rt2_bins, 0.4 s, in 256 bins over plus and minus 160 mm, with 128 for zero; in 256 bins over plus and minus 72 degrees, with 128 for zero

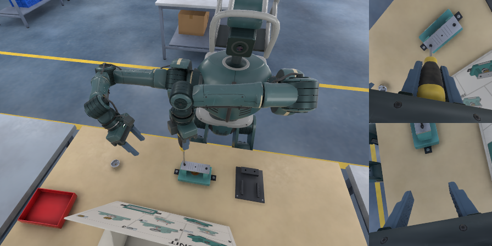R 325 -321 148, 0 51 -86, 100 1 0, 60. L 331 -146 215, -1 1 -100, 82 58 0, 29. Base. Camera 758 -59 790, -66 -13 -74, -18 98 -1

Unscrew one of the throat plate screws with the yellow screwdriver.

0 128 128 128 128 128 128 116 127 128 128 128 128 42 255 128 128 128
